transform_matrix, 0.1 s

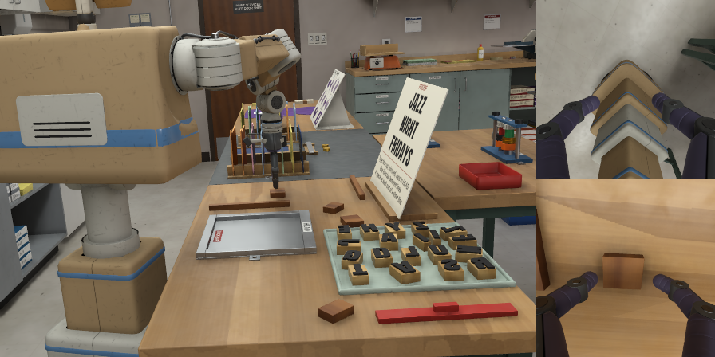R 498 -269 46, 0 0 -100, 96 28 0, 59, tips 0 -38 146, 0 37 147. L 299 300 117, 0 1 -100, 71 -70 0, 56, tips 0 37 146, 0 -36 147. Base. Camera -1083 -658 467, 94 24 -25, 24 -97 -6
right matrix: -0.275 0.961 0.000 0.498 0.961 0.275 0.001 -0.269 0.001 0.000 -1.000 0.046; gripper: 0.059; thumb: 0.000 -0.038 0.146; index: 0.000 0.037 0.147
left matrix: 0.702 0.712 0.003 0.299 0.712 -0.702 0.005 0.300 0.006 -0.002 -1.000 0.117; gripper: 0.056; thumb: 0.000 0.037 0.146; index: 0.000 -0.036 0.147
base: 0.000 0.000 0.000

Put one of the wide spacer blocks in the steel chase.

right matrix: -0.269 0.963 0.001 0.496 0.963 0.269 0.002 -0.274 0.001 0.002 -1.000 0.034; index: 0.000 0.038 0.147
left matrix: 0.702 0.712 0.003 0.299 0.712 -0.702 0.006 0.299 0.006 -0.002 -1.000 0.117; thumb: 0.000 0.036 0.146
